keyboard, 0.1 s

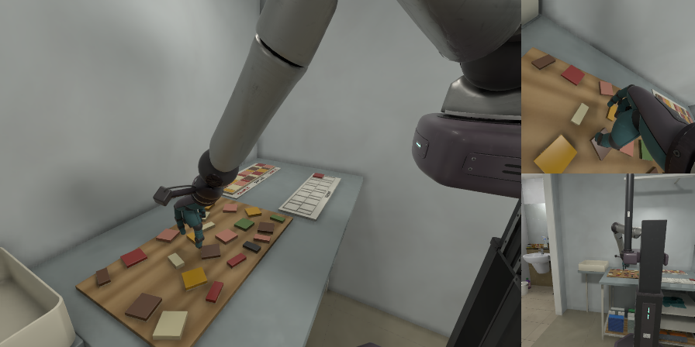R -167 350 487, 0 100 0, -71 0 70, 39, tips 15 9 124, 15 84 125, 6 43 74, -10 40 66, -21 39 60. Base. Camera 1212, 1 35 94, 100 -2 0

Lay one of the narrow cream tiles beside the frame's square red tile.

> a6 f4 s7 x1
